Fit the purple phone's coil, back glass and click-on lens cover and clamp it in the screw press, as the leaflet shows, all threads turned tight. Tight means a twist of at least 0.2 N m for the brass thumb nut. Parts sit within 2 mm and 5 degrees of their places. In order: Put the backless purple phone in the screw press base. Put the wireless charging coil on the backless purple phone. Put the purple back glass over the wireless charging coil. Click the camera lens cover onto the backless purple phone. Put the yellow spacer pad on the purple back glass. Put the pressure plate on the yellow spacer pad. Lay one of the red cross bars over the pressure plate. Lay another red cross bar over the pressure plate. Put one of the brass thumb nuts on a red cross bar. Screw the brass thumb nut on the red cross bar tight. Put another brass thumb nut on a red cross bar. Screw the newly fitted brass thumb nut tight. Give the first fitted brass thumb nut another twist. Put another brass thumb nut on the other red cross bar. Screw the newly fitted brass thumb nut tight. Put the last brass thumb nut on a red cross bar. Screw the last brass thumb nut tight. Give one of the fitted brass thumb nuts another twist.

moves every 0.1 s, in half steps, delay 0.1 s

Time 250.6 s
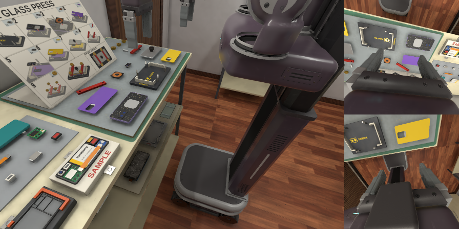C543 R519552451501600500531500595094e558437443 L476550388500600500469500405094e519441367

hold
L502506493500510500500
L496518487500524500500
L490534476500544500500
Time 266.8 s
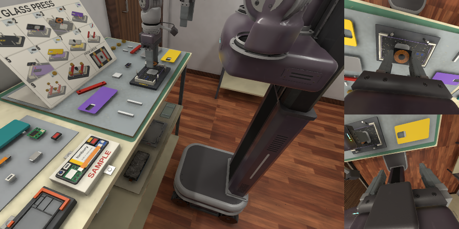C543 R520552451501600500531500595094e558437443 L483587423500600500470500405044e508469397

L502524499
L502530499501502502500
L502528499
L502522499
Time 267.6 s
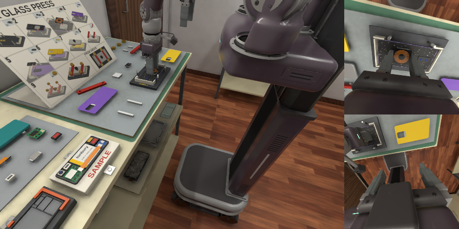C543 R520552451501600500531500595094e558437443 L483595423500600500468500405044e506475399

L501500498500500500506
hold
hold
L502498499
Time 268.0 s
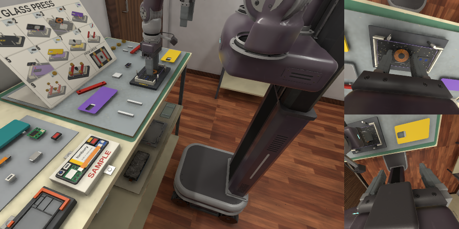C543 R520552451501600500531500595094e558437443 L483595423500600500468500405050e506475399

L502496499
L499492498500500500468
hold
hold
hold
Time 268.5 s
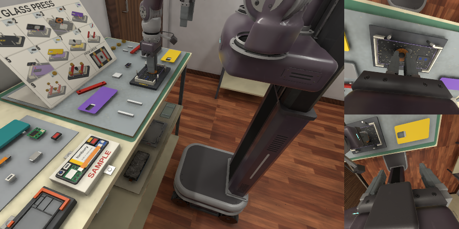C543 R520552451501600500531500595094e558437443 L483594423500600500468500405018e506475399

hold
L502502499
L502506499
L502504501
L504500505
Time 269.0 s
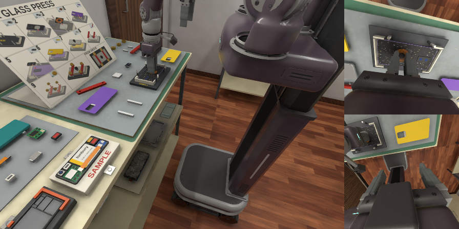C543 R520552451501600500531500595094e558437443 L483595423500600500468500405018e506475399

hold
hold
L500502494
L498502486
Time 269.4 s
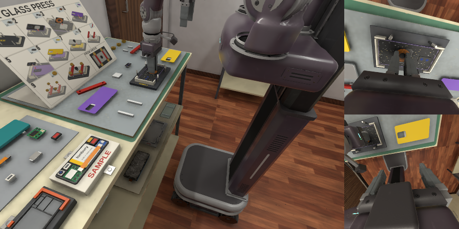C543 R520552451501600500531500595094e558437443 L483595423500600500468500405018e506476399

hold
L500502492
L499500496500500500500
L496500499
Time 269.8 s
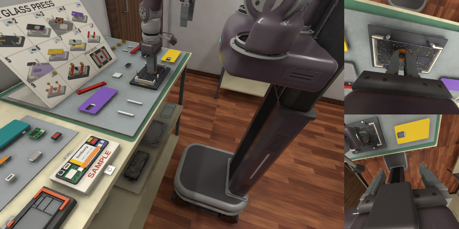C543 R520552451501600500531500595094e558437444 L483595422500600500468500405018e505475398

L496500501
L500500500
L510500497
L515500495
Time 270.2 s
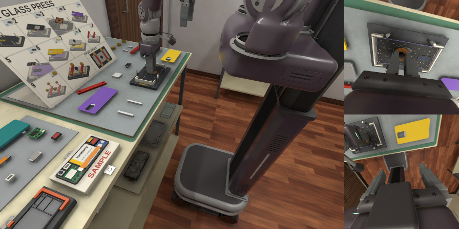C543 R520552451501600500531500595094e558437443 L482595422500600500468500405018e505476399

L513500494
hold
L501500498
L499500498
hold
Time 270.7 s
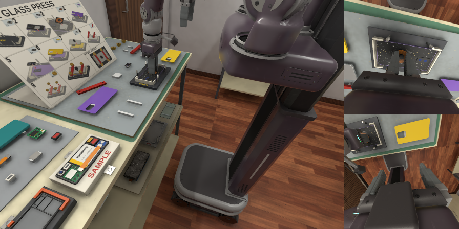C543 R520552451501600500531500595094e558437443 L484595422500600500468500405018e506475399

hold
L500490500
L500480500
L499464498
L496450493500504500500
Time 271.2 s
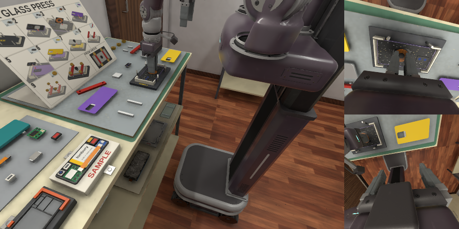C543 R520552451501600500531500595094e558437443 L483593422500600500468500405018e506474398

L485448479500518500500
L470456463500534500500
L448474441500552500500
L432490422499570498500
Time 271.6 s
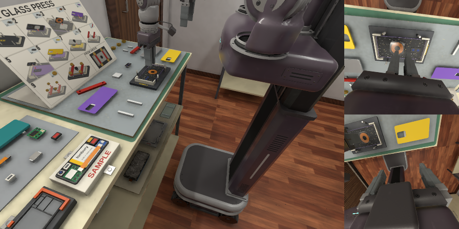C543 R520552451501600500531500595094e558437443 L480583418500600500456500410018e507466393

L419502408499584498500
L414508403500590500540
L413510399501592502540
L413508401501590502540
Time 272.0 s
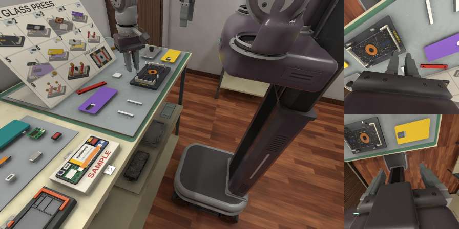C543 R520552451501600500531500595094e558437443 L463583400501600500414501449035e497467381

L417512406501586502520
L426514416499578502500
L444516434499560502500
L461518455499540502500
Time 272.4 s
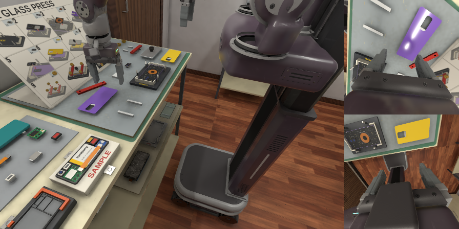C543 R520552450501600500531500595094e559437443 L444586378501600501401501515078e485475366

L480516477499522502500
L493510492
L499504498
hold
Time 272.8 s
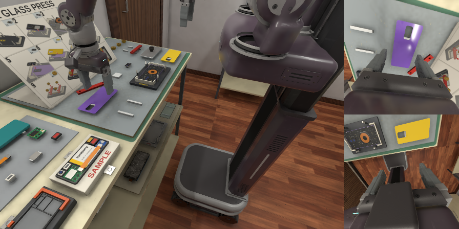C543 R520552451501600500531500595094e559437443 L440589374500600500404500529078e484478364

hold
hold
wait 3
L498504499500502500500
L495512497
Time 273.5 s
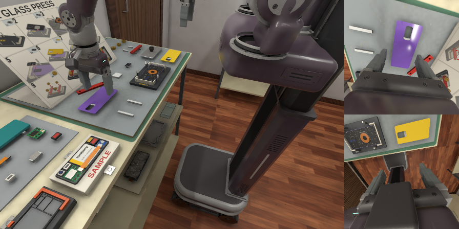C543 R520552451501600500531500595094e558437443 L440590374500600500404500529078e484478364

L493522498
L493530496501502502500
L497532497
L499526498
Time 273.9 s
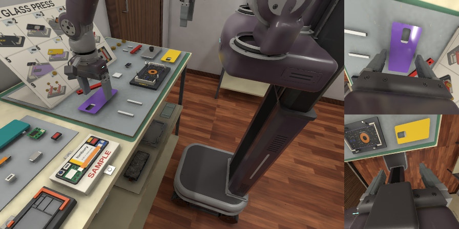C543 R520552451501600500531500595094e558437443 L438595373500600500405500531078e482482364

L502516499500500500500
L502508501
hold
hold
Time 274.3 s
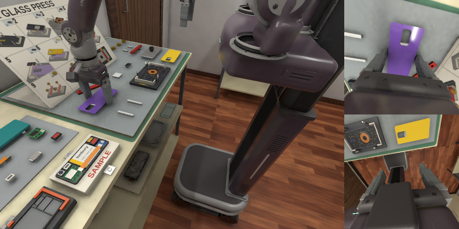C543 R520552451501600500531500595094e559437443 L438599373500600500405500531078e480486364

L502498499500500500460
L502498499500500500460
L502498499500500500460
L502498499500500500490
L502498499500500500490
L502498499500500500490
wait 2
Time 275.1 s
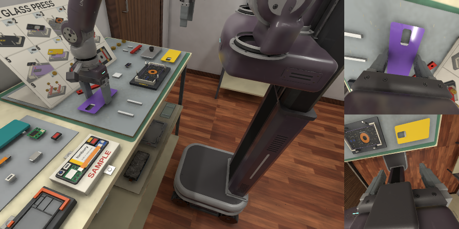C543 R520552451501600500531500595094e559437443 L438599373500600500405500531068e480486364

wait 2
L502488499
L502478499
L503462503
L509450508
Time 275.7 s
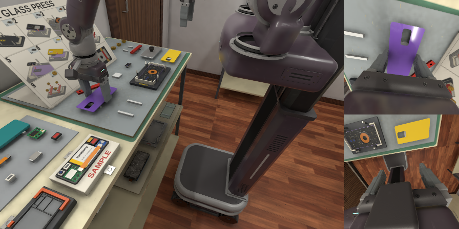C543 R520552450501600500531500595094e559437443 L438595373500600500405500531068e482482364

L524446522
L541450540
L564462564
L582478584
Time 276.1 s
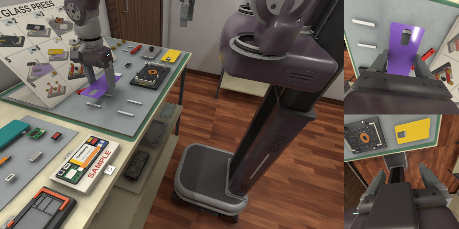C543 R520552450501600500531500595094e558437443 L446585381500600500405500531068e488472369

Re500500500 L592486595e540466563
L597490598
L598492600
L594494597
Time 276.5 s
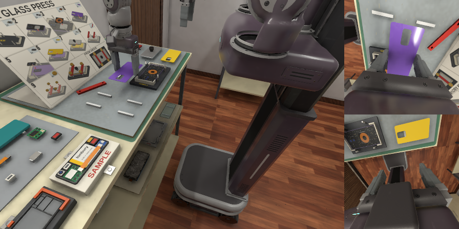C543 R520552451501600500531500595094e558437443 L466582402500600500405500531068e498466383

L585498587
L570506573
L549514550
L530518530
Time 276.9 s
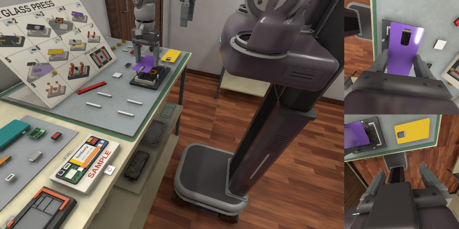C543 R520552451501600500531500595094e558437443 L480584418500600500405500531068e506466393

L514516512
L505512503
hold
hold
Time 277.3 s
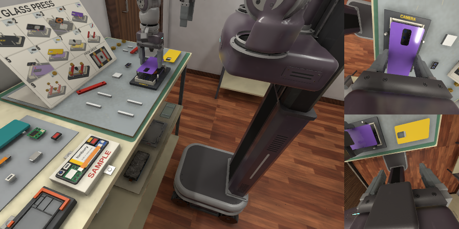C543 R520552451501600500531500595094e558437443 L482586420501600500405500531068e507468395

hold
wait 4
L502504499
L502510499499500502500
L501518498
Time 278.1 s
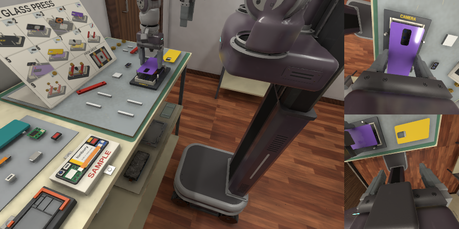C543 R520552451501600500531500595094e558437443 L482587420500600500405500531068e506468395

L501524498
L501524498
L502518499
L502512499
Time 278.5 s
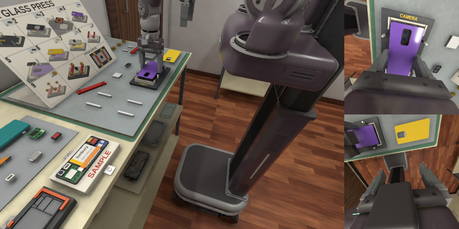C543 R520552451501600500531500595094e558437443 L482593420500600500405500531068e505473397

hold
L501500498
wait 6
L502500499
hold
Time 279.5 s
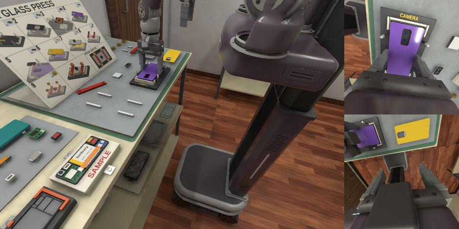C543 R520552451501600500531500595094e558437443 L482593420500600500405500531068e505473397

L501502498
L501504498
L501504498
L502504499
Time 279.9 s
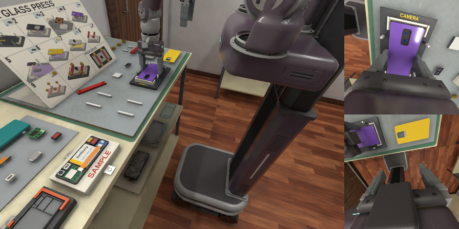C543 R520552451501600500531500595094e558437443 L482594420500600500405500531068e505474398

hold
L502500499501500498510
L501500498501500498508
L501500498500500500500
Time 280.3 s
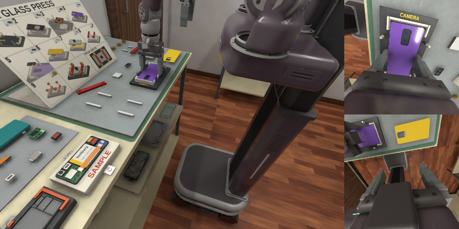C543 R520552451501600500531500595094e558437443 L482595420500600500405500531078e504475398

hold
L502496499
L502494499
L502492499
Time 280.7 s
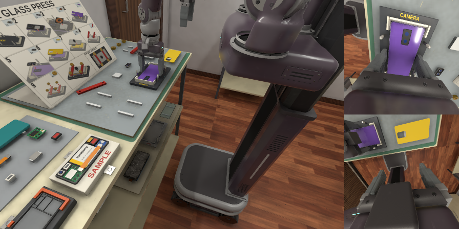C543 R520552451501600500531500595094e558437443 L482595420500600500405500531076e505474398

hold
L501496498
L501498498500500500460
L501498498500500500460
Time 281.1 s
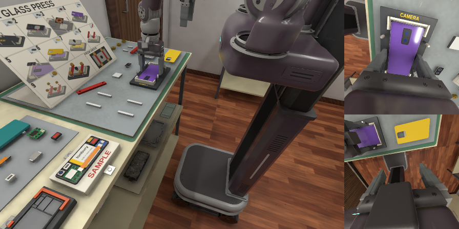C543 R520552451501600500531500595094e558437443 L482594420500600500405500531076e505474397

L502498499500500500460
L502498499500500500490
hold
L501502498
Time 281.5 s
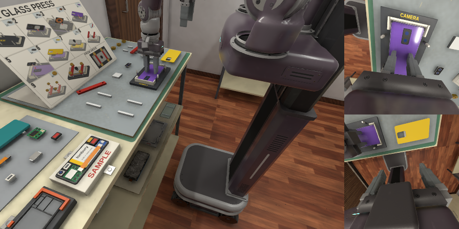C543 R520552451501600500531500595094e558437443 L482594420500600500405500531030e505474397

L501506498
L501504496
L498500494
L500500494
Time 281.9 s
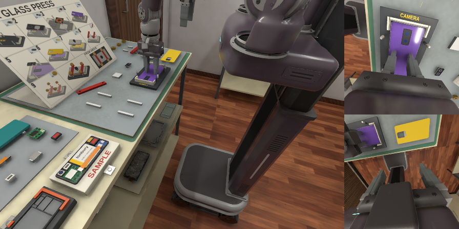C543 R520552451501600500531500595094e558437443 L482595420500600500405500531030e504474398

hold
L503500503
L505500509
L504500507
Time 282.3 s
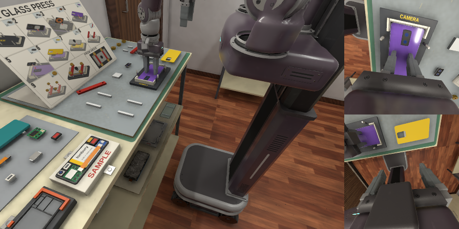C543 R520552451501600500531500595094e558437443 L482595420500600500405500531030e505474398

hold
L504500499
L507500496
hold
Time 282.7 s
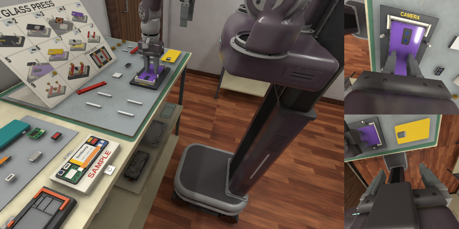C543 R520552451501600500531500595094e558437443 L483595420500600500405500530030e505474398

hold
L498500501
L492500502
L492500502
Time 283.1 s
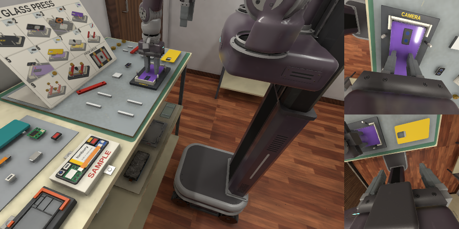C543 R520552451501600500531500595094e558437443 L483595420500600500405500531030e505475398

hold
hold
L501500498
hold
hold
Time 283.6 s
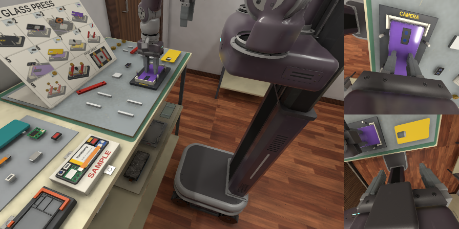C543 R520552451501600500531500595094e558437443 L482595420500600500405500531030e504475398

L501492498
R499500498500502500500 L501480498
R488504495500508500500 L501462498
R473510494500518500500 L503450491
R446522489500536500500 L506448471
